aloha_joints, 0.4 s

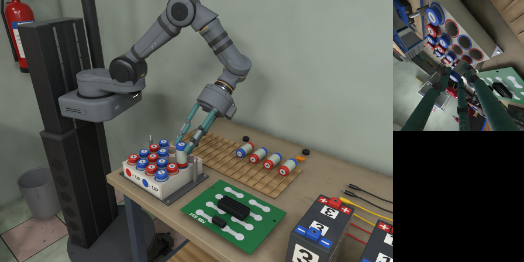R joints 2 -7 40 103 -68 86 31, 501 -172 112, -32 -68 -66, 27 60 -75, 38. Torso joints 751. Base. Camera 816 -867 563, -33 82 -46, 93 37 0
[0.032, -0.122, 0.691, 1.798, -1.183, 1.508, 0.539, 0.29, 0.751, 0.000, 0.000, 0.000]

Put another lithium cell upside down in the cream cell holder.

[0.042, -0.123, 0.708, 1.816, -1.159, 1.447, 0.577, 0.22, 0.751, 0.000, 0.000, 0.000]
